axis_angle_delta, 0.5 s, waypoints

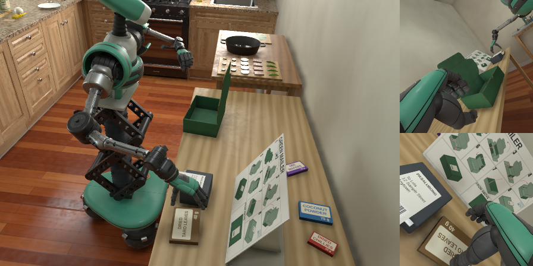R 443 -631 94, 4 -11 -99, 99 13 3, 89, tips 15 -6 124, 21 100 126, 4 97 125, -13 99 122, -28 98 106. L 288 358 167, 27 -59 -76, -31 69 -65, 39, tips 15 -20 124, 21 -74 125, 4 -74 125, -13 -74 121, -27 -77 110. Base. Camera 518 -1400 935, -5 82 -57, 99 10 5

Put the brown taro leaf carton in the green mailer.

right position: -0.1 -3.1 -0.1; rotation: 0.11 0.17 -0.98 4.4; gripper: 9.6; thumb: 0.0 -0.6 -0.1; index: 0.0 0.6 -0.1; middle: 0.0 0.8 0.0; ring: 0.0 0.8 0.0; little: 0.0 0.7 -0.3
left position: 0.0 0.0 0.0; gripper: 3.9; thumb: 0.0 0.0 0.0; index: 0.0 0.0 0.0; middle: 0.0 0.0 0.0; ring: 0.0 0.0 0.0; little: 0.0 0.0 0.0
base: 0.0 0.0 0.0
